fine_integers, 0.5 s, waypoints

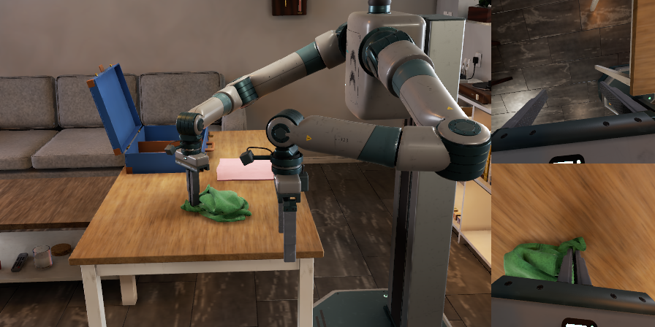R 626 3 32, 1 0 -100, 60 -80 0, 5. L 374 554 155, 0 0 -100, 0 -100 0, 128. Base. Camera 472 1636 701, -1 -95 -32, -100 2 -2
62635,283,3176,29756,10019,104,512,37434,55382,15500,31399,5,-47,12800,0,0,0

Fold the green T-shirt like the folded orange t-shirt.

61910,144,9001,29748,10011,52,412,37368,55386,15516,31408,4,-22,12800,-5,-6,0
